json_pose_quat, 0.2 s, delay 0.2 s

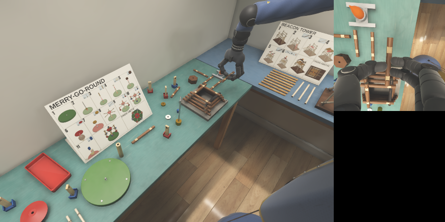R 804 -138 122, 0 1 -100, -90 -44 0, 7, tips 0 -17 159, 15 12 160, -15 12 160. Base. Camera 81 534 783, 64 -25 -72, -35 -94 1
{"arm": {"position": [0.804, -0.138, 0.122], "rotation": [0.002, -0.847, 0.531, 0.003], "gripper": 0.007, "thumb": [0.000, -0.017, 0.159], "index": [0.015, 0.012, 0.160], "middle": [-0.015, 0.012, 0.160]}, "base": [0.000, 0.000, 0.000]}

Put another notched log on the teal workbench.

{"arm": {"position": [0.829, -0.184, 0.062], "rotation": [0.001, -0.847, 0.532, 0.001], "gripper": 0.000, "thumb": [0.000, -0.011, 0.155], "index": [0.015, 0.008, 0.158], "middle": [-0.015, 0.007, 0.158]}}
